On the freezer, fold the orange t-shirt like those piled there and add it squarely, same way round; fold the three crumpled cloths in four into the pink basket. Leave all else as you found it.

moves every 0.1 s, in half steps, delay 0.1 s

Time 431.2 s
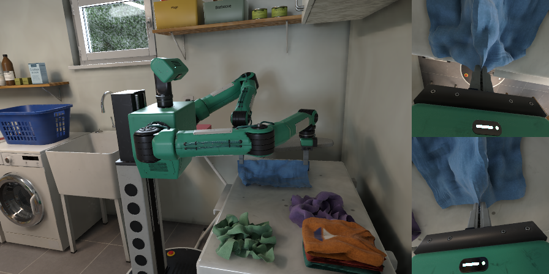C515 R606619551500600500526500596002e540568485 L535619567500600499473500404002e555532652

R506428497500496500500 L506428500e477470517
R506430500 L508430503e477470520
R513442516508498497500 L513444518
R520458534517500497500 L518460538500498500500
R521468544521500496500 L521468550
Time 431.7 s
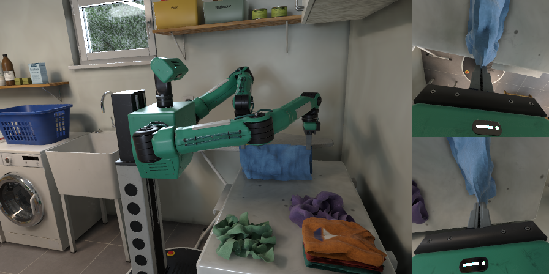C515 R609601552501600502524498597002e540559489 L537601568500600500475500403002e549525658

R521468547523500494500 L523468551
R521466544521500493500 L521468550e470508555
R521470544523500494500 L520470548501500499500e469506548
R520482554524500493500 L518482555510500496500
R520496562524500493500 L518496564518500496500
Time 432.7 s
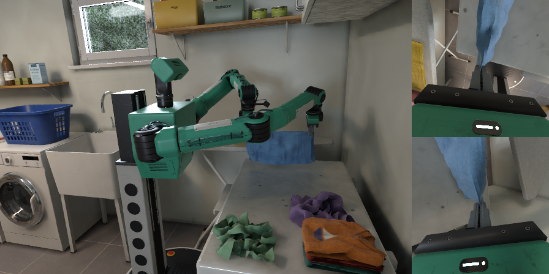C515 R621593581510590542522456587002e541562505 L549593599504598517476518405002e536529681

hold
R497498497501500499500
L497498494501500499500
hold
hold
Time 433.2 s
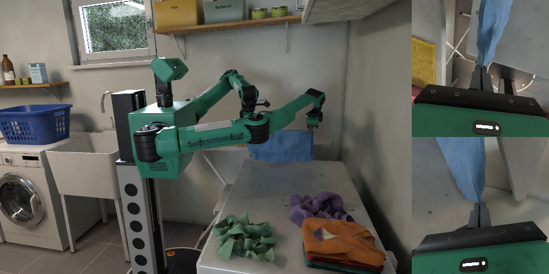C515 R622593587512587548521450584002e541564507 L550594604506597524476524406002e535529683

hold
hold
hold
hold
hold
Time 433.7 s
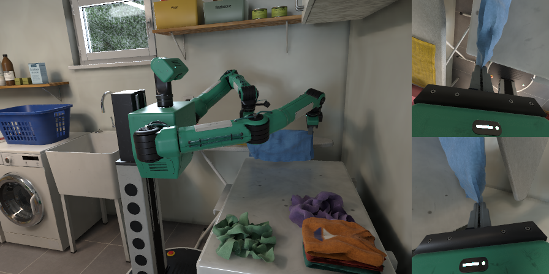C515 R622593587512587548521450584002e541564507 L550594604506597524476524406002e535529683

hold
hold
hold
hold
hold
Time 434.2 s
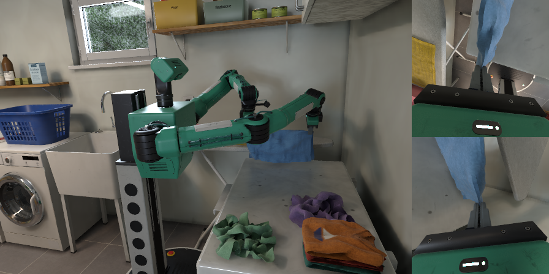C515 R622593587512587548521450584002e541564507 L550594604506597524476524406002e535529683

hold
hold
hold
hold
hold
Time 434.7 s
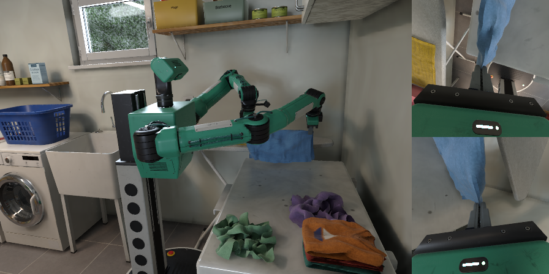C515 R622593587512587548521450584002e541564507 L550594604506597524476524406002e535529683

hold
hold
hold
hold
hold
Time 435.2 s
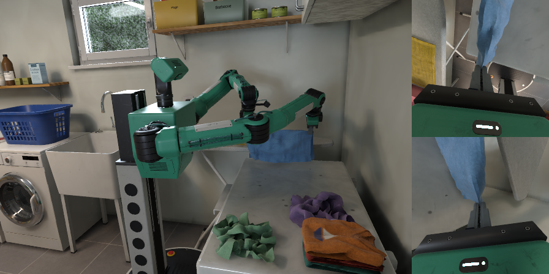C515 R622593587512587548521450584002e541564507 L550594604506597523476524406002e535529683

hold
R496518493504500499500 L496518496508500497500
R496536487508500497500 L494534489516500496500
R494536475508500497500 L492534475517500494500
R492524466507500499500 L492522466516500496500
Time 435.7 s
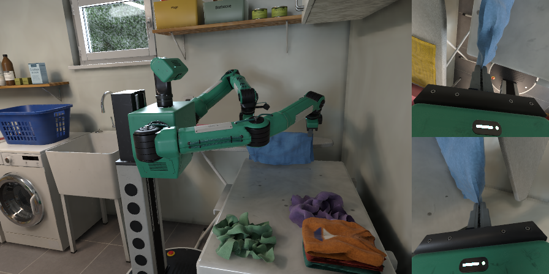C515 R622597586513585550520448583002e541567504 L550597604507596529477529407002e538528679

R487514465506500500500 L487516465514500497500
R486514463506500500500 L486514463514500497500e531480426
R486514455504500499500 L486514455513500496500e531480415
R484514445504500499500 L486514446513500496500e533484405
R484512439504500499500 L483516441514500497500e534490398
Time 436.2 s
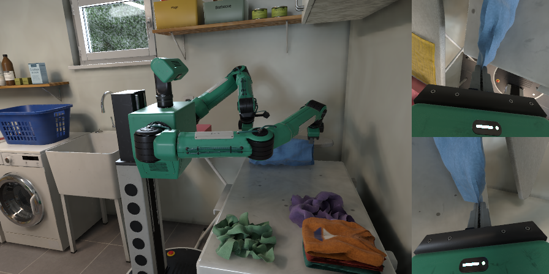C515 R620603577514583554520444580002e541574489 L548603594510591541478542412002e547523659

R483516441506500500500 L483516441514500497500e528494398
R483520446504500499500 L483520446511500497500
R484522450 L486524452506500497500
R486524455503500500500 L486526455506500497500
R489526455 L487526453506500497500
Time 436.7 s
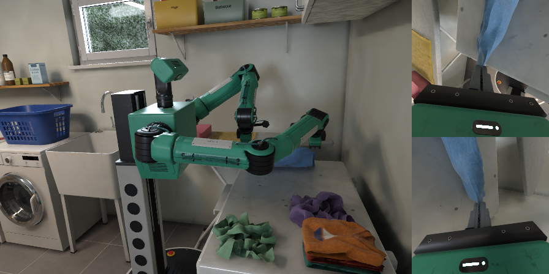C515 R616608562515581557520441578002e537581473 L544608580512586550479552417002e554522635

R487528453 L487526453507502499500
R486528452501500499500 L487528453504500499500e510516428
R484530453 L487532453504500499500
R486536455 L486536455
R487538453499500501500 L487540456
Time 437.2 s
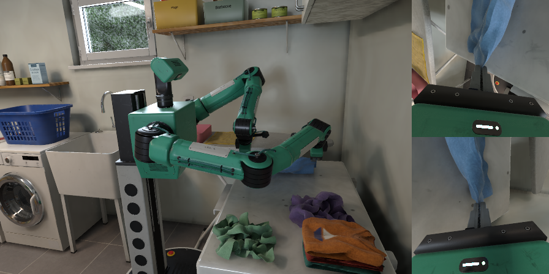C515 R613616550515580558520440577002e532587462 L541616568514583554480556420002e557526616

R487540453 L487540456501500499500
R486538455497498500500 L486538455
R486540455 L487538453503500500500e499530436
R486538455 L487538453503500500500
R487536456 L487538456
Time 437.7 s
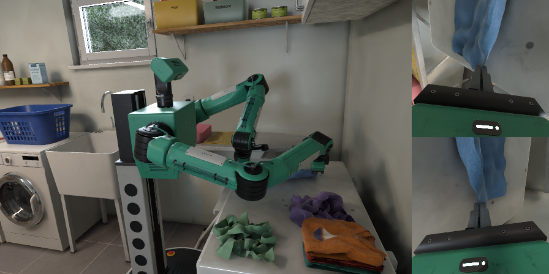C515 R610627538514581557519441578002e527593453 L538627555514582556480558421002e558534600

R490528462 L489528463
R492516472 L492518472
R492510477 L492512477
R492510477 L493510479
R494506486 L494506486
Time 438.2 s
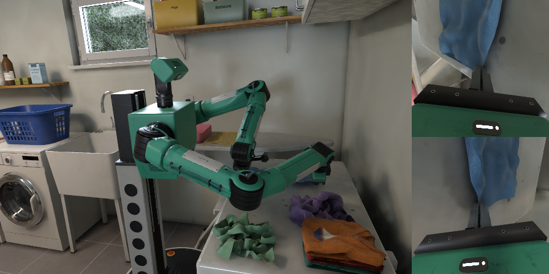C515 R608634528514581558519441578002e522596447 L536634546514581557480558421002e557540589

hold
hold
L499498504501500499500
R499498501
hold
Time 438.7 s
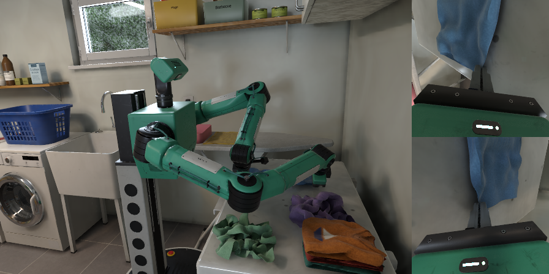C515 R607635526514581557519441578002e521597445 L535635544514581557480559421002e557542586

hold
hold
L500498503
R500498503
hold
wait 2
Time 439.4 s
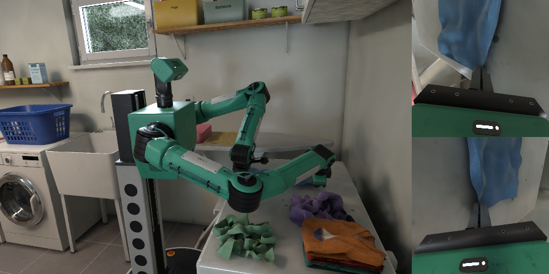C515 R608635526514581558519441578002e521597445 L535635544514581557480559422002e557542586

R499496501496500501510 L499498501496500501510
R497496500493502501508 L499498501493500501508
R497500497493502501500 L499498501493500501500
R496498499490500501500 L497498497493500501500
R496498490483500503500 L496498490486500503500e506494520
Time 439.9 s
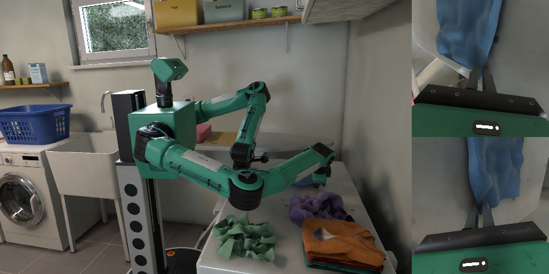C515 R608635526514583554521444580010e522595446 L535634544513583554480556419010e558541588

R494498486475500506500 L493498484477500506500
R493498482472500508500 L493498482473500507500
R492498480472500508503 L493500479473500507503
R492500477470500507503 L493500479472500506500
R493494479470500507504 L493498479475500506504
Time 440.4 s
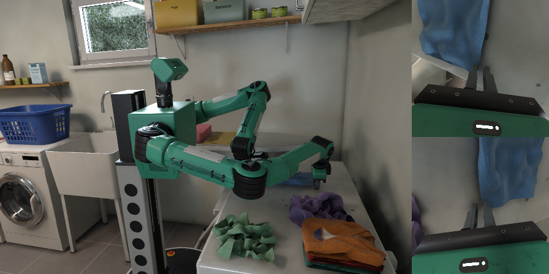C515 R606635521509594534523465591013e525588448 L534634539509593536477537410013e560541595

R493480487475498506500 L496482484477500506500
R493464493482500504505 L501468490479500504505e504488541
R493456496486500503500 L504458493479500504500
R492458494487500504500 L503460494482500504500
R494472497492500503500 L503474497
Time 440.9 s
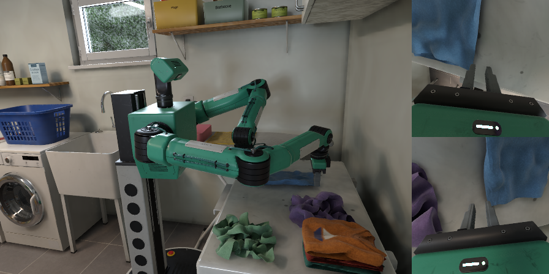C515 R605628518504599516524483596022e529580452 L534628535504599516476517404022e562540606

hold
L499498499500500500500
hold
hold
hold
R492484503501512501504 L510486521496488501504
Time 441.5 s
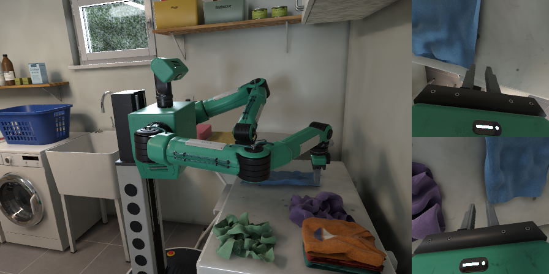C515 R605626517503599514524486596022e530577453 L535626535504599514476514404022e562539609

R483472503504526504508 L521472541492474503507
R482462504506532506500 L528462551489468503500
R480464506507532504503 L527462552490468501504e494484588
R480464503507530504500 L527462550490468501500e490484586
R480464503506530506504 L528464548490468501504e487490586
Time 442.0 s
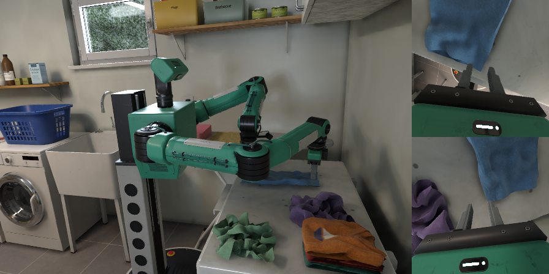C515 R601620518504599517544484589033e528575450 L540619544500600507496507400033e562536626

R480464503506532506500 L528464548489468503500e484494586
R480464506506532506504 L530464550490468501503
R480464503507530504500 L530462550490468501500
R480464503507530504503 L528462548490468501504
R482464501507532504500 L528462548490468501500
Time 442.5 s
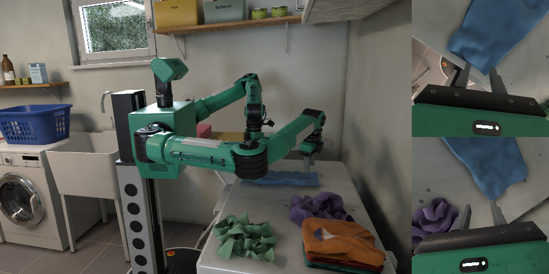C515 R597611519504598521567482572041e526572446 L548610556498600497525498403040e557534648

R480466506506532506500 L528466545490468501500
R475476508504532507500 L531476531493468504500e480504548
R469486514504532507503e494490492 L533488516496466507503e490502524
R467492516504532507500 L534494506497466508500e496504513
R467492516504532510500 L534494506496466507500
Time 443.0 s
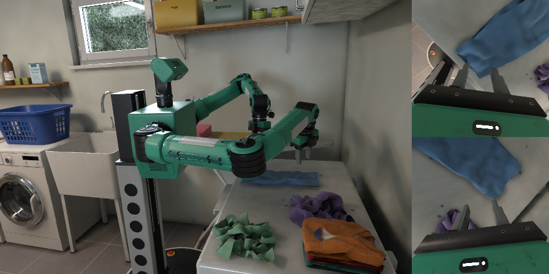C515 R591604521506597524586483548047e524569443 L556603566496599488552492415047e551535664

R466490517504532510500 L533494507496466507500
R466488517503532508503 L534494508497466506503
R465490516503532508500 L533494507497468506500
R465492516504534507500 L534494506496468507500
R466492517506534508500 L534494506496466507500e497502506
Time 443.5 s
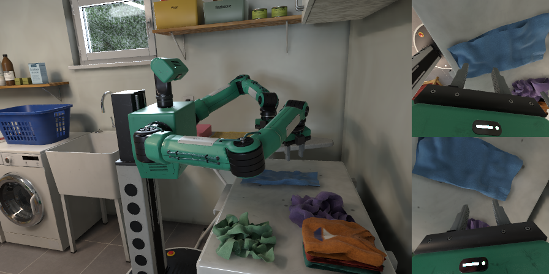C515 R583602525506597525597489521050e522568441 L566602567494598483576494435050e550536667

R467492518504532510503 L534494506496466507503e497498503
R466492517504532510500 L534492506496466507500
R467490516503532508500 L534492508496466507500
R467490516504532507500 L534494508497466506500
R467492516504530507500 L533494507497470506500
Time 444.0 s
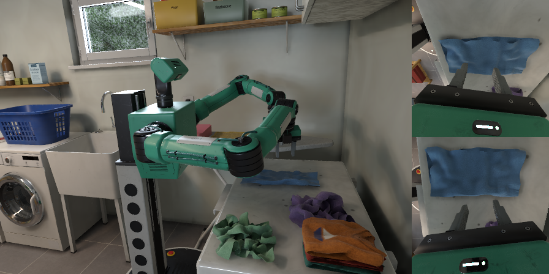C515 R574601529506596526599496490053e521566439 L575600569493597477592498462053e549537670

R477494508503520506500 L520496503499482504500
R492496503 L506496500499492501500
hold
hold
hold
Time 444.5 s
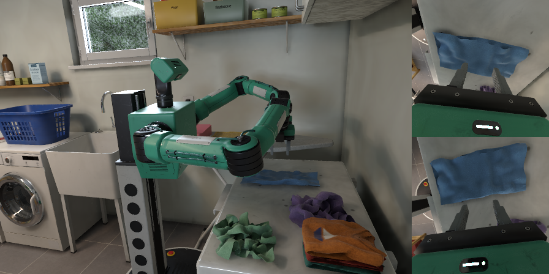C515 R570600531507596527597500476053e520566439 L580600570494597475597500476053e549538670

hold
R497498497 L497498497
L496498496
hold
hold
hold
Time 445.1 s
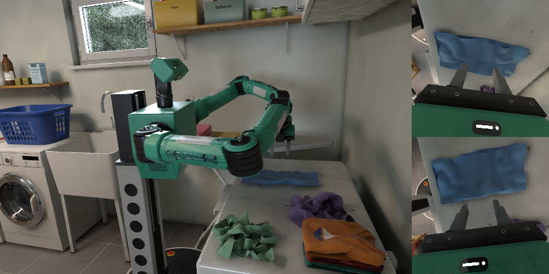C515 R570600531506596527597500476053e520566439 L580600569494597475597500476053e549538670

R499532504 L497530494e510508490
R501566510 L497564489e517518483
R503584511 L497582486
R503580511 L499580487
R501578513e504536507 L497578486
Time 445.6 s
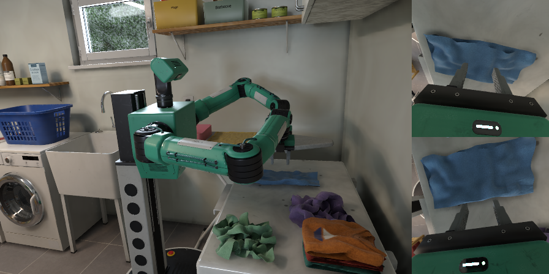C515 R571613533506596527597501476053e521571439 L580613567493597475597500476053e552541668

R501580513 L496578487
R501580513 L496578487e521530473
R500578511 L497576489
R500558506 L497556492
R499536501 L499536499
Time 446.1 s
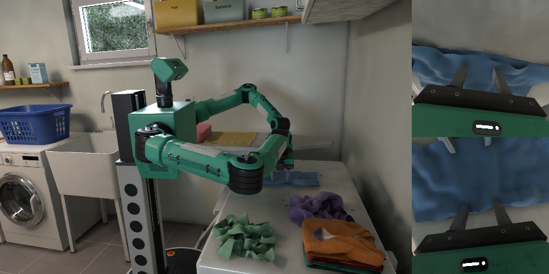C515 R572633536506596527597501476053e522581441 L580633564493597475597500476053e557549663

R497516500 L497514500
hold
hold
R500504500500500500494 L499506501501500501494
hold
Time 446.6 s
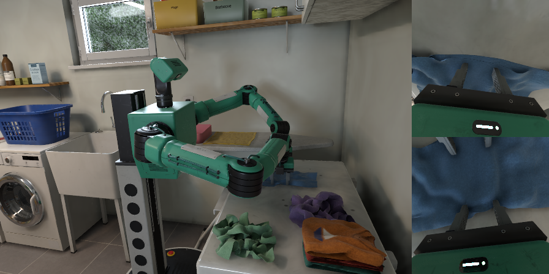C515 R572636536506596527597500476052e522584442 L580636564494596474597500476053e557551662

hold
L497506500
R499504499499500499493 L497506500500500500493
hold
R499504499499500499493 L497506500501500501493
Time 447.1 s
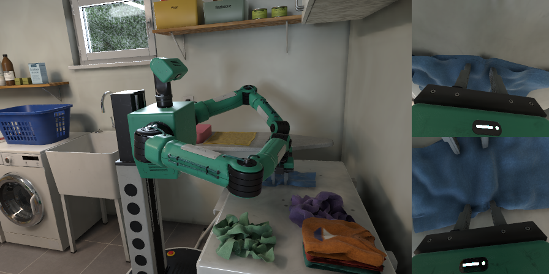C515 R572636536507596527597500476040e522584442 L580636564494596474597499476040e558551662

hold
R501504499500500500493 L497506500500500500493
hold
hold
R499504499499500499493 L499506501501502501493
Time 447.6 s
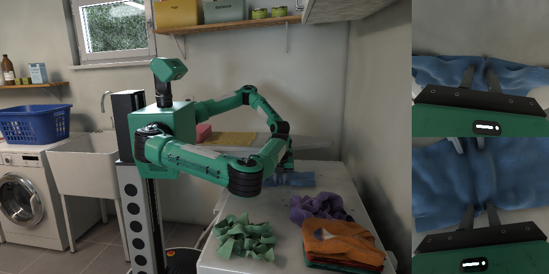C515 R572636536506596527597500476026e522584442 L580636564494596474597499476027e558551662

hold
hold
hold
R499504499500500500493 L497506500500500500493
hold
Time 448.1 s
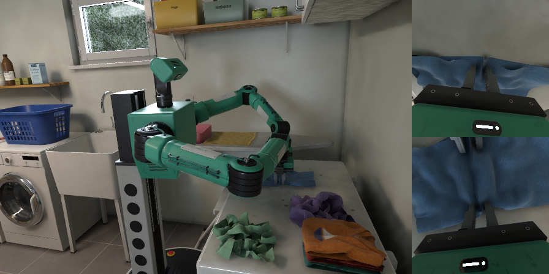C515 R572636536507596527597500476013e522584442 L580636564494597475597500475013e558552662

hold
hold
R501504499500502500495 L499506501500500500495
hold
R499504499
R499504499 L496506501501500501497
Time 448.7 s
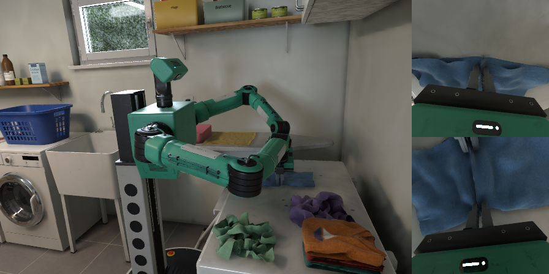C515 R572636536507596527597500476007e522584442 L580636564494596474597499475007e558552662

hold
hold
hold
hold
L496506501500500500490
hold
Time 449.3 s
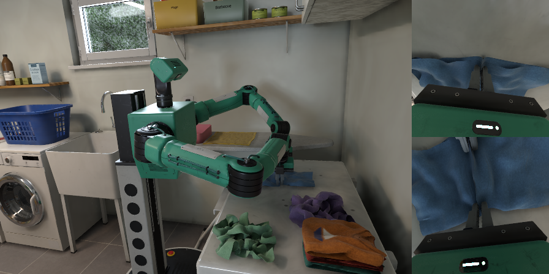C515 R572636536507596527597500476007e522584442 L580636564494596474597500475003e558552662

hold
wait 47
R499494499 L497496500
R499486499 L497486500
R499478499500500500495 L497478500
R497470500 L497470500
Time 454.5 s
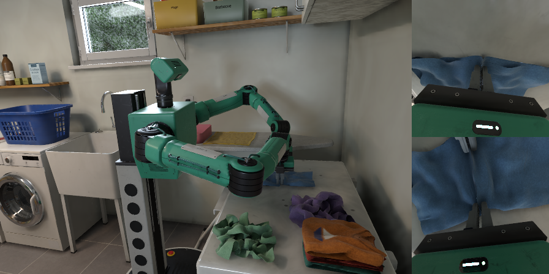C515 R572635536507596527597500475006e522583441 L580634564493596474597500475003e557551662

R496450499 L497452500e493472501
R496432499 L494434500
R494422497 L493422499
R494422497 L493422499
R496420499 L496422499
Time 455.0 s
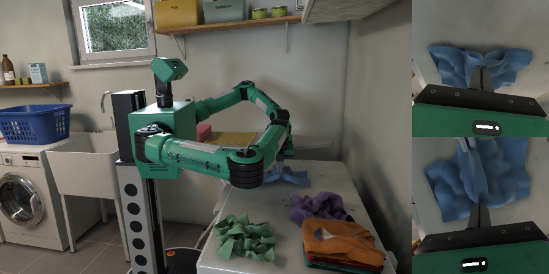C515 R571620536507596527597500476002e522577441 L579619564494596474597500475003e555545664

R496422499 L496422499e489468500
R494422497 L494422497e489464497
R493422496 L492422497e489468497
R486424497 L484424499e489472497
R477428497 L476426499e487472499
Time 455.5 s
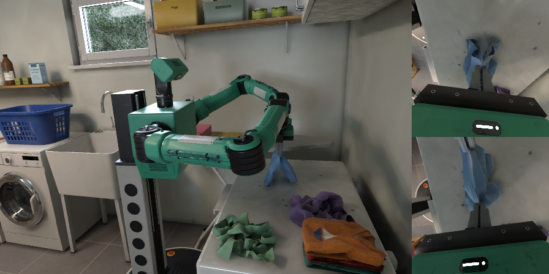C515 R570599535507596527597500476002e522566441 L578599563494596474597500475003e551536665

R473426496 L472428497e487470499
R472428494 L470428496
R472428494 L470428496
R472428494e492458500 L470428496
R470426496 L469428497
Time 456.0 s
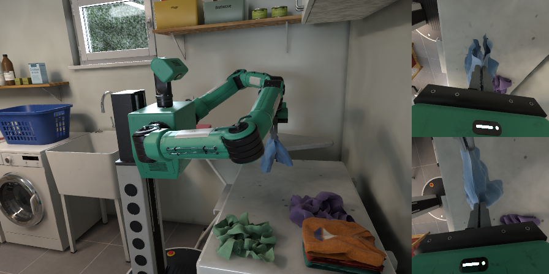C515 R564581534507596527597500475002e521557441 L571581563494596474597500475003e547529666

R473432496 L472430497e484468493
R482456496 L482456499
hold
hold
R500502500
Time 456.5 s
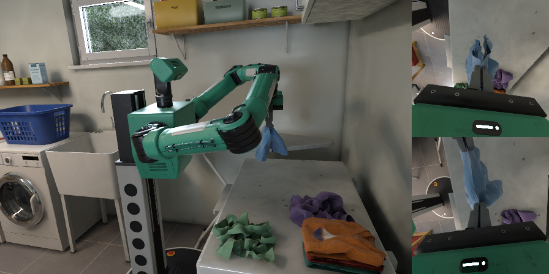C515 R560569534507596527597500475002e519549441 L566570562494596475597500475003e544523666

hold
hold
hold
L497498500
hold
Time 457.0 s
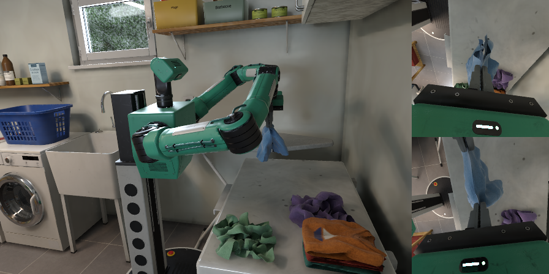C515 R560570534507596527597500476002e519549441 L566570562494596474597500475003e544523666

hold
hold
hold
hold
hold
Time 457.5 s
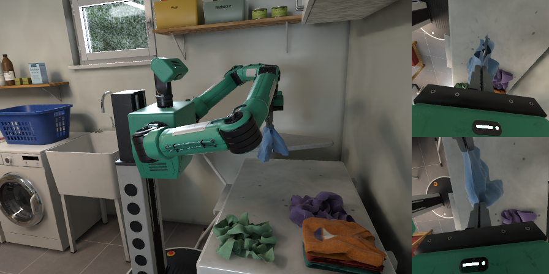C515 R560570534507596527597500476002e519549441 L566570562494596475597500475003e544523666

hold
hold
hold
hold
hold
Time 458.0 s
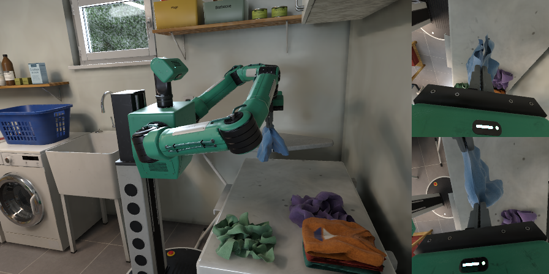C515 R560570534507596527597500476002e519549441 L566570562494596475597500475003e544523666

hold
hold
hold
hold
hold
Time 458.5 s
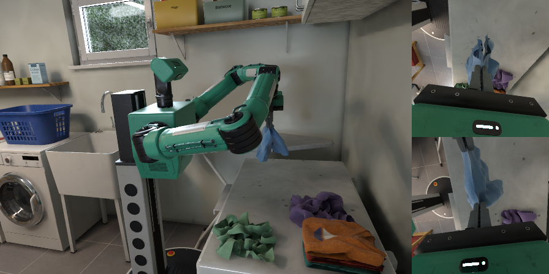C515 R560570534507596527597500476002e519549441 L566570562494596475597500475003e544523666

hold
hold
hold
hold
hold
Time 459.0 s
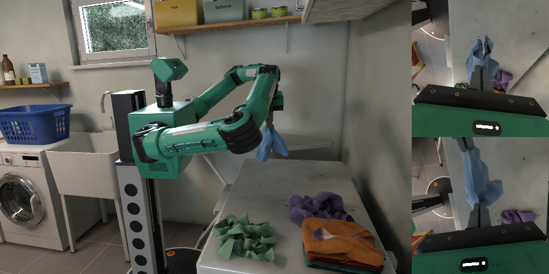C515 R560570534507596527597500476002e519549441 L566570562494596475597500475003e544523666

hold
hold
hold
hold
hold
hold
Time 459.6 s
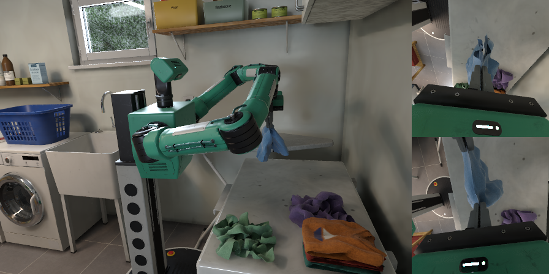C515 R560570534507596527597500476002e519549441 L566570562494596475597500475003e544523666

hold
hold
B500500503
B500500509
B500500517
B500500525
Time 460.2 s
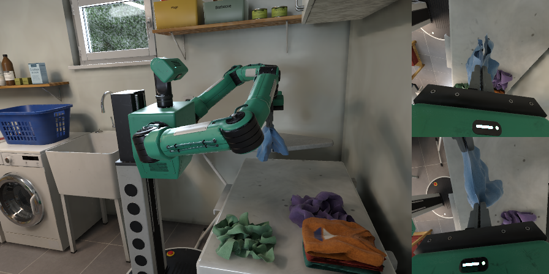C515 R560570536506596527597500477002e520549442 L566570564494597475597500477003e543523667

B500500532
B500500539
B500500545
B500500551
B500500557
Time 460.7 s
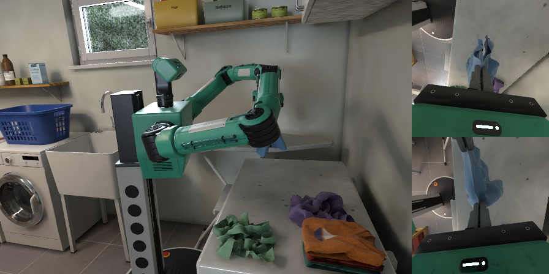C515 R563570553503596528600500490002e535549453 L565570582497596474600500490003e529523679

B500500563
B500500568
B500500572
B500500576
B500500579
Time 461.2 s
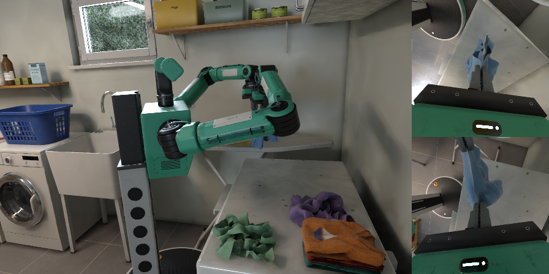C515 R562570583496596527599500515002e558549478 L557570612504596474599500514003e500523697

B500500582
B500500585
B500500587
B500500587
B500500587
